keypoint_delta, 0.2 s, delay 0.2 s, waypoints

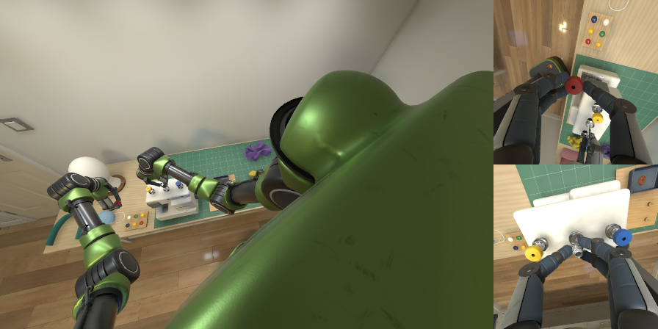R -438 774 359, 5 100 1, 99 -5 13, 9, tips 0 -13 145, 12 12 147, -12 13 146. L -598 743 251, 7 98 -18, -30 19 93, 18, tips 0 18 145, 12 -18 146, -12 -17 146. Base. Camera 1832, 0 85 53, 100 0 0

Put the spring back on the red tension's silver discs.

R500512500508500501492500499t500507497i500494498m500495498 L500500500504497487495503515t500486494i500512496m500509497 B500500500
